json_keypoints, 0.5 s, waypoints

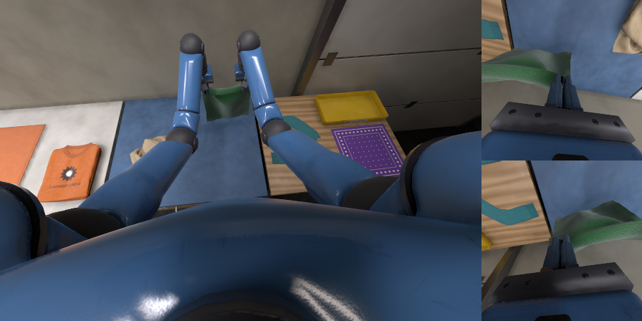R 695 -92 1169, 18 0 -98, 0 100 0, 7. L 695 95 1168, 17 0 -98, -1 100 0, 8. Base. Head -6 67. Camera 90 -6 1735, 38 -4 -92, -11 -99 0
{"right": {"points": [673.2, -92.0, 1286.9, 694.7, -105.6, 1168.8, 694.7, -78.1, 1168.8]}, "left": {"points": [674.2, 95.4, 1286.6, 694.9, 108.8, 1168.3, 695.1, 81.3, 1168.4]}, "base": [0.0, 0.0, 0.000], "head": [-0.106, 1.174]}

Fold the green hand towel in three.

{"right": {"points": [677.9, -92.6, 1290.8, 699.1, -104.8, 1172.6, 699.1, -79.9, 1172.7]}, "left": {"points": [677.5, 95.3, 1290.3, 698.3, 107.0, 1172.1, 698.3, 82.6, 1172.2]}, "base": [0.1, 0.0, 0.000]}
